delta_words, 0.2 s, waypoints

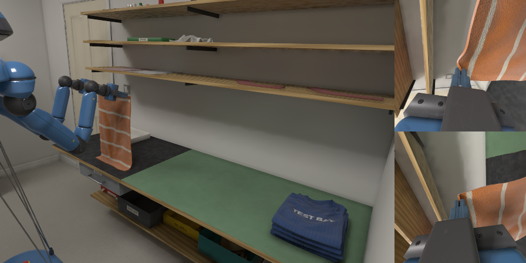R -428 269 1545, 58 29 76, -18 96 -23, 3. L -650 268 1715, 58 29 76, -18 96 -23, 3. Base. Camera 758, 1 30 96, 100 -4 0

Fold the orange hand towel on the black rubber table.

R right 10 down 12 away 13 tipnear 1 close 3 L right 8 down 11 away 12 tipnear 1 tipleft 1 close 1
